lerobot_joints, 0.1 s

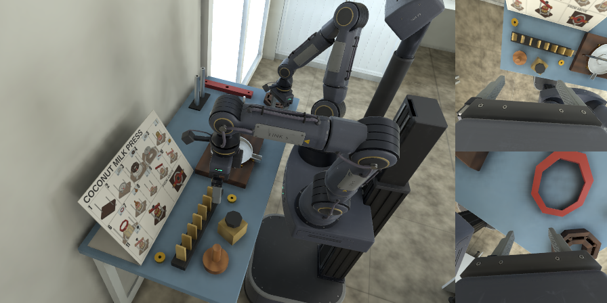R joints 23 2 -14 135 -27 34 -54, 242 -363 62, 0 1 -100, 62 -78 -1, 72. L joints 1 1 1 87 -20 92 -1, 379 320 330, 0 0 -100, 0 -100 0, 110. Torso joints 477. Base. Camera 303 865 1005, 9 -69 -72, -98 -19 7
{"right_j1.pos": 23.0, "right_j2.pos": 2.0, "right_j3.pos": -13.7, "right_j4.pos": 135.0, "right_j5.pos": -27.5, "right_j6.pos": 34.1, "right_j7.pos": -53.5, "right_grip.pos": 66, "left_j1.pos": 1.1, "left_j2.pos": 1.0, "left_j3.pos": 1.1, "left_j4.pos": 87.3, "left_j5.pos": -20.0, "left_j6.pos": 91.7, "left_j7.pos": -0.5, "left_grip.pos": 100, "t1.pos": 476.6, "forward.pos": 0.0, "left.pos": 0.0, "turn_left.pos": 0.0}

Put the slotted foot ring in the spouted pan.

{"right_j1.pos": 30.5, "right_j2.pos": 4.7, "right_j3.pos": -18.5, "right_j4.pos": 127.7, "right_j5.pos": -20.4, "right_j6.pos": 34.0, "right_j7.pos": -72.1, "right_grip.pos": 56, "left_j1.pos": 1.0, "left_j2.pos": 1.0, "left_j3.pos": 1.1, "left_j4.pos": 87.3, "left_j5.pos": -20.0, "left_j6.pos": 91.7, "left_j7.pos": -0.5, "left_grip.pos": 100, "t1.pos": 476.6, "forward.pos": 0.0, "left.pos": -0.2, "turn_left.pos": 0.0}
